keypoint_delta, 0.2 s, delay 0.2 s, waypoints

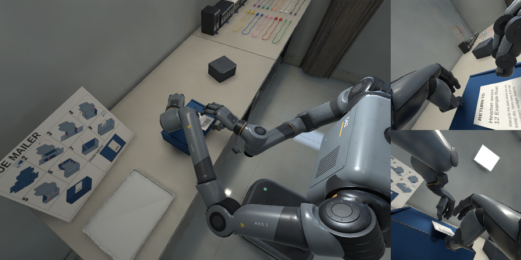R 27 652 485, -67 61 42, -41 -78 47, 49, tips 17 9 122, 26 75 125, 6 75 125, -15 71 121. L -91 671 566, -1 92 40, 3 40 -92, 19, tips 17 -30 123, 25 -66 125, 6 -65 125, -14 -66 121. Base. Camera 1565, -3 84 55, 100 4 0

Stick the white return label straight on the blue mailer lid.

R564475506504504498500498503t500500500i500501500m500501500r499504500 L531510475502505488501494512t497513501i500500500r500500500 B500500501
